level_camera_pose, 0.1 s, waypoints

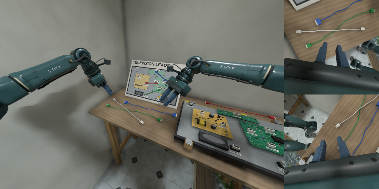R 107 263 382, -59 78 -18, -29 1 96, 30. L -179 253 463, 38 91 19, 45 0 -89, 24. Base. Camera 412, 0 51 86, 100 0 0
R527566345441578482471501596030 L455563366538591519545500411024 B500500500

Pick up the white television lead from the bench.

L457565367536588529563500423024 B499500500
